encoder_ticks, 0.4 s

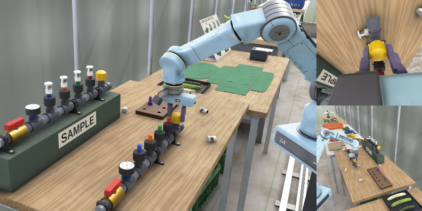R joints -12 49 -42 89 19 66 74, 612 -135 84, 0 0 -100, -72 69 0, 35. Torso joints 512. Base. Camera 1078 882 571, -35 -86 -37, -93 36 5
1917,2604,1569,3064,2263,2804,2885,35,512,0,0,2048

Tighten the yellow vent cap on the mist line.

1849,2654,1422,3090,2368,2874,3248,27,512,0,0,2048
